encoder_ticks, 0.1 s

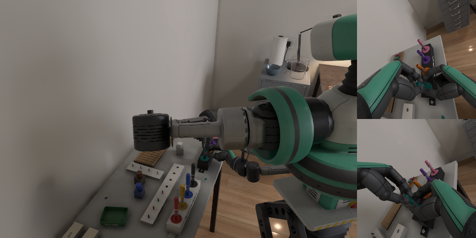R joints 23 1 -78 77 112 48 -3, 409 233 73, 44 87 -21, 89 -45 1, 7, tips 16 35 124, 24 57 125, 8 58 125, -10 43 56, -22 42 51. L joints 83 78 -108 129 35 -48 63, 408 237 108, -2 0 -100, -99 17 2, 0, tips 19 -38 124, 25 -55 126, 6 -52 124, -10 -40 61, -21 -40 54. Torso joints 294. Base. Camera -470 573 840, 82 -20 -54, -24 -97 0
2308,2057,1164,2921,3327,2590,2012,7,16,35,124,24,57,125,8,58,125,-10,43,56,-22,42,51,2997,2940,818,3518,2449,1502,2769,0,19,-38,124,25,-55,126,6,-52,124,-10,-40,61,-21,-40,54,294,0,0,2048

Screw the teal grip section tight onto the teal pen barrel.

2308,2057,1164,2923,3328,2590,2011,0,20,62,113,21,41,118,6,45,120,-10,44,55,-22,42,51,3053,2969,778,3468,2667,1655,2391,0,15,-53,119,22,-45,122,6,-49,123,-10,-41,58,-21,-40,52,293,0,0,2048
